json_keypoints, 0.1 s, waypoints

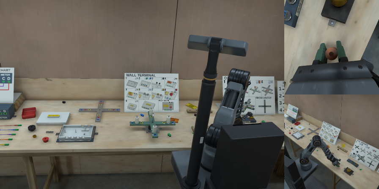R 353 -331 52, 26 -59 -77, -92 -40 -1, 29. Base. Camera -862 573 978, 88 -16 -45, -17 -99 4
{"arm": {"points": [321.5, -260.9, 144.2, 375.3, -321.6, 52.4, 330.6, -341.2, 52.2]}, "base": [0.0, 0.0, 0.000]}

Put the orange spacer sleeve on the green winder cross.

{"arm": {"points": [323.5, -251.4, 181.9, 372.1, -314.3, 90.1, 337.6, -329.4, 89.9]}}
